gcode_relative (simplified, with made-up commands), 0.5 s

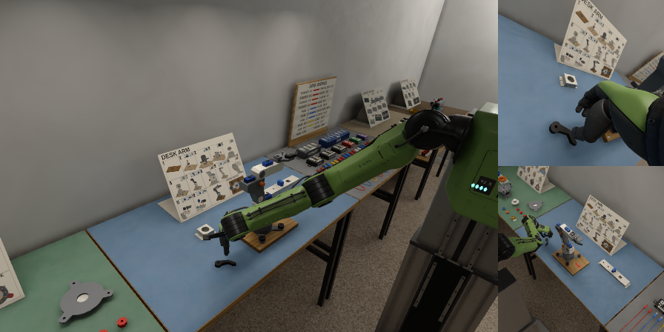R 354 -603 77, -6 -4 -100, -61 -79 7, 29, tips 15 25 124, 24 69 126, 6 69 125, -10 40 66. Base. Camera 925 -28 826, -67 -58 -46, -68 74 6

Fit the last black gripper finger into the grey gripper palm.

G91 G1 X3.1 Y0.7 Z-1.5 A0.0 B0.3 C0.0 S29.0
M100 (base) -0.2 0.0 -0.1
